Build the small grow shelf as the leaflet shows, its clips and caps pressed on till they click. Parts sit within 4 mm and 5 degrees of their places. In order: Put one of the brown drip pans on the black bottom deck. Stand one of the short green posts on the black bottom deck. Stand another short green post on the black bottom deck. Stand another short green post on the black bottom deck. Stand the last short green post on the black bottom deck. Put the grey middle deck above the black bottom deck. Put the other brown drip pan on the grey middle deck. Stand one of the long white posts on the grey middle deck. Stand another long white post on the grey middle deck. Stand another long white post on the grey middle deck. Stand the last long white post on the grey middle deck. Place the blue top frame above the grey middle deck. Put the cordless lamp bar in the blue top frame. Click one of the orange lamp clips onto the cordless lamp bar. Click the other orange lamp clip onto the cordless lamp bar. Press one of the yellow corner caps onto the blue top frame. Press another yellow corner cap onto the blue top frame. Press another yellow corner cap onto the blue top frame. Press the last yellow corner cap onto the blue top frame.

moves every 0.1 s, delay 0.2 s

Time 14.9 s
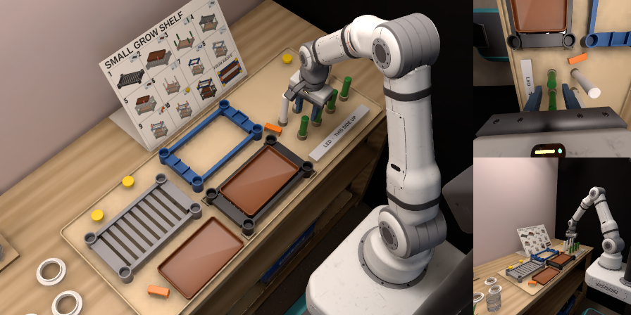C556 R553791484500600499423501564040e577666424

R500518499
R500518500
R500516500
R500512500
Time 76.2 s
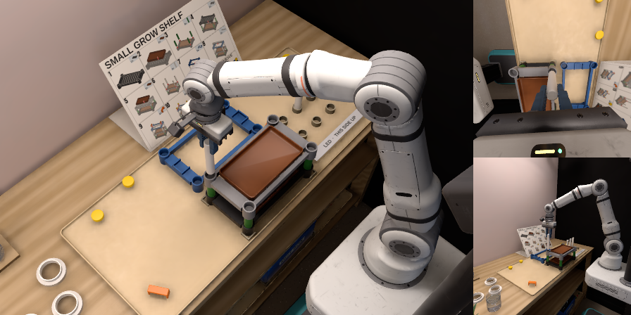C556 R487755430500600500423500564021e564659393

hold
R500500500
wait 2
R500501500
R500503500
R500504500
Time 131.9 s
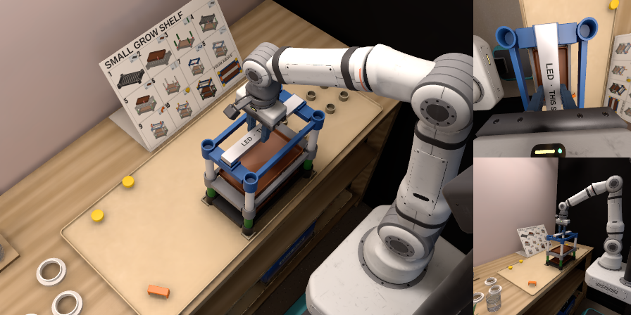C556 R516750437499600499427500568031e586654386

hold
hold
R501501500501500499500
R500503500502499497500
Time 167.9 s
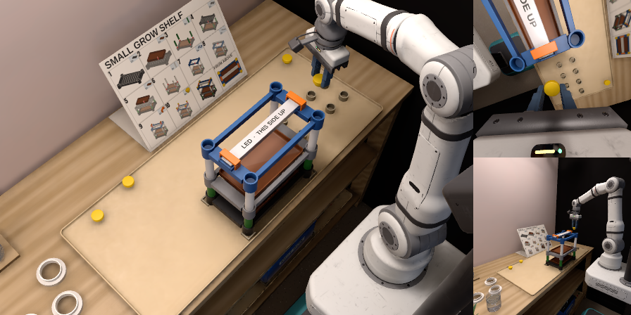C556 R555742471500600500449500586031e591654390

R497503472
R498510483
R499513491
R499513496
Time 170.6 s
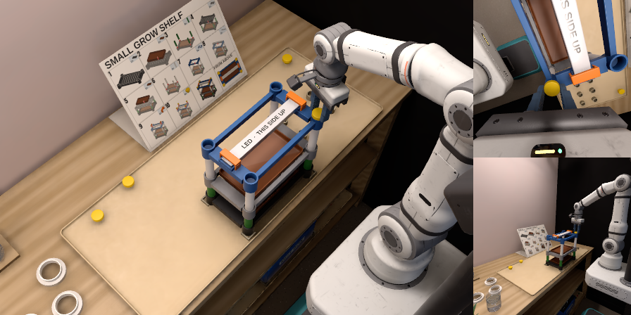C556 R553750452500600500449500586031e596653379

R500500500499500500514
R500499500
hold
hold
hold
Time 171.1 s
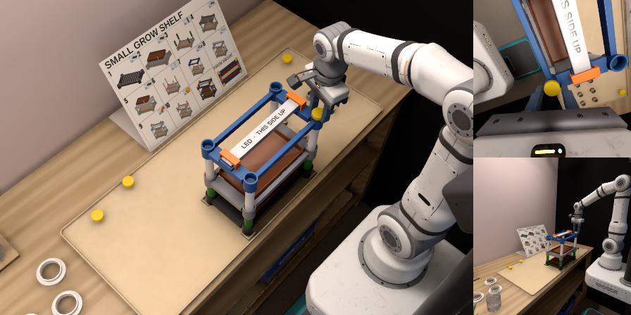C556 R553750452500600499449501586041e596653379

hold
R500489500
R500478501500500500505
R500476503
R499480508
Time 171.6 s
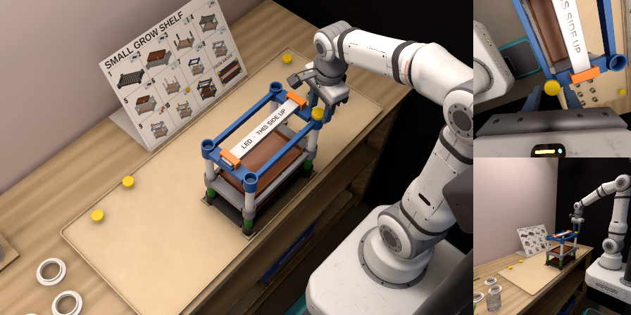C556 R553748452499600499449501586045e597653378

R498487517
R498495526
R498505537
R497513544
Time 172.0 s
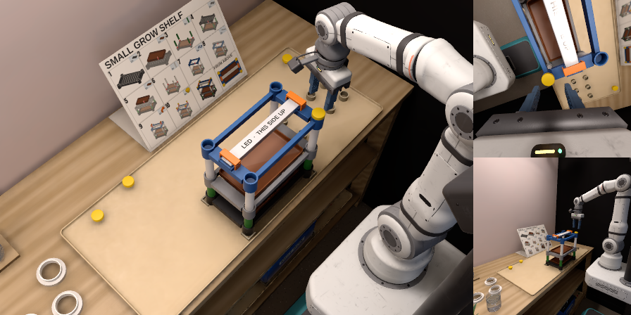C556 R553739455499600499449500586050e597653378

R496518548
R496522548
R497524547
R497526546
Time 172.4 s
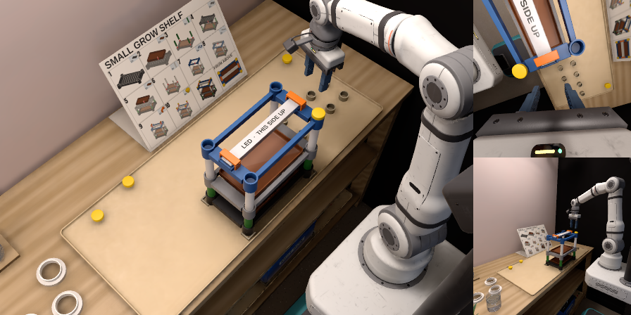C556 R552743473499600498449501586050e589655394

R497527545
R497528545
R497528544
R496529544
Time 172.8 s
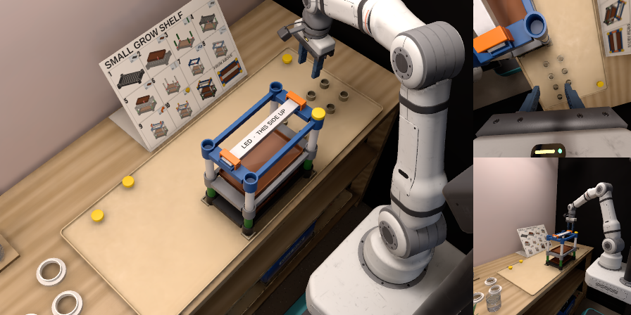C556 R550755494499600498450501586050e582661414

R496529544
R497530544
R497530543
R497531542501500500500
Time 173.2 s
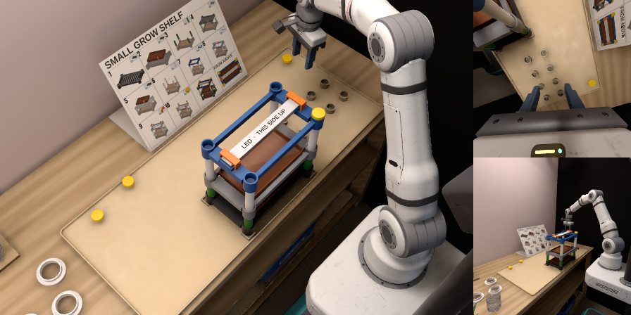C556 R549767513500600498449501586050e577672433

R497532542
R496532542
R496532542
R497533541
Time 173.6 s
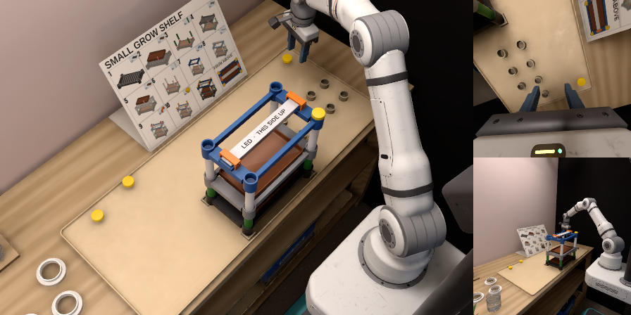C556 R548781532500600499449501586050e573687450

R497535539
R497535537
R497531529
R498525519
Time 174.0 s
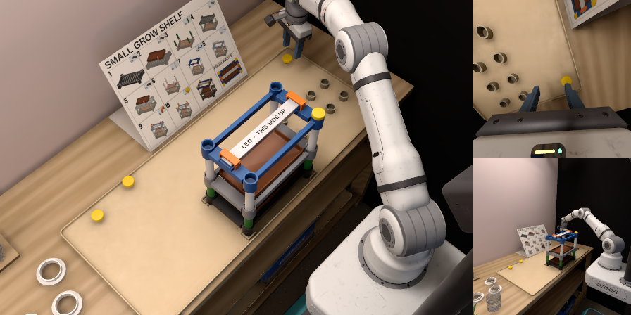C556 R546796550500600499449501586050e570709465

R499516510
R500508504
R500503501
hold
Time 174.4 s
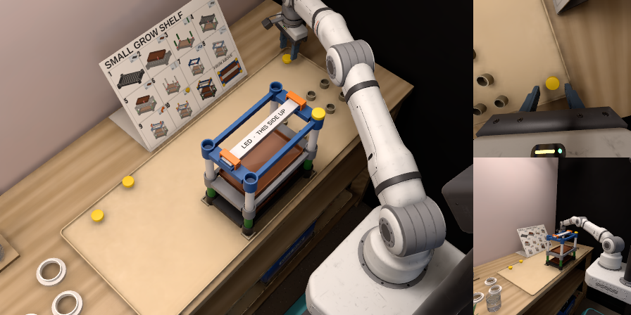C556 R546807559500600499449501586050e569728472

hold
hold
R500506499
R500512499
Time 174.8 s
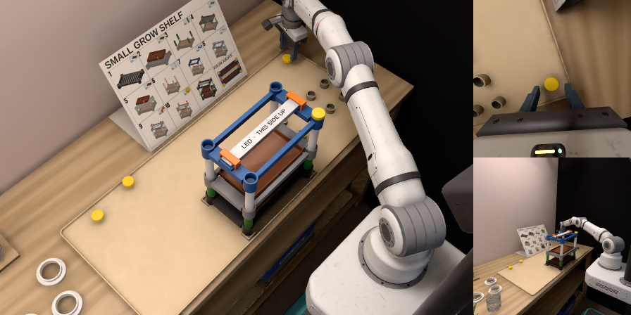C556 R546808559499600499449500586050e569729472

R500513499
R500510499
R500506499
R500502500
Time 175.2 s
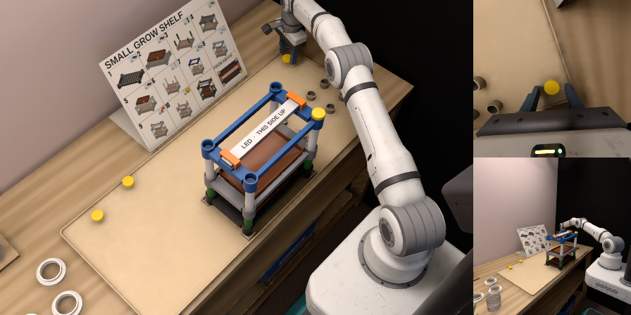C556 R546813559500600499449500586050e569730472

hold
hold
R501499500500500500469
hold
R500500500
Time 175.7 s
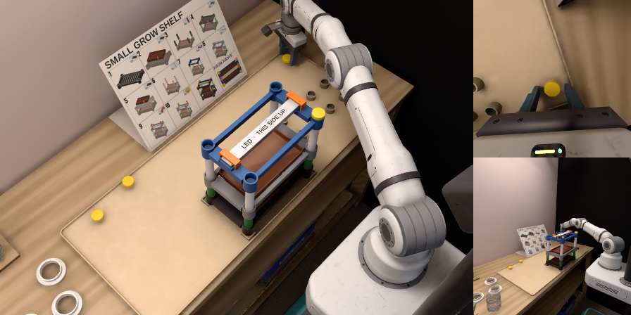C556 R546814559499600499449500586050e569731473

hold
hold
hold
R500499500
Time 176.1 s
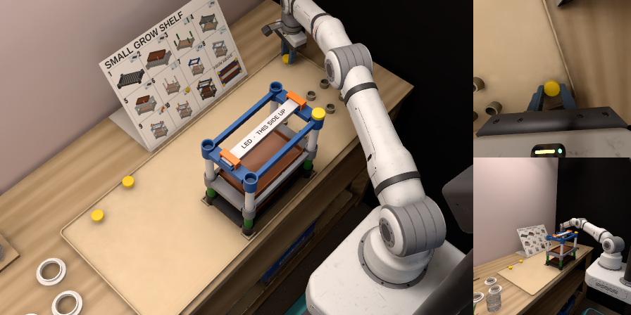C556 R546814559500600499449501586031e569731473

R500493500
R500486499
R499480494
R498476489
R496469479
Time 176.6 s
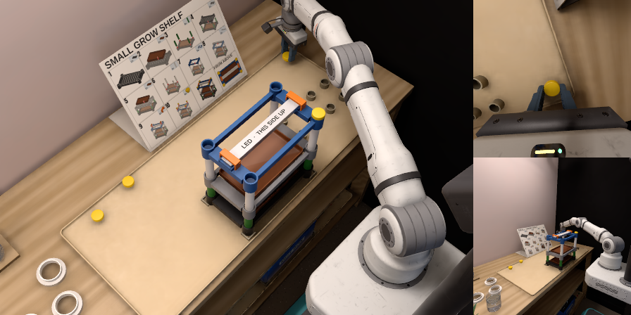C556 R546810559499600499449500586031e569729472

R494463470
R493461464
R493462463
R493464463
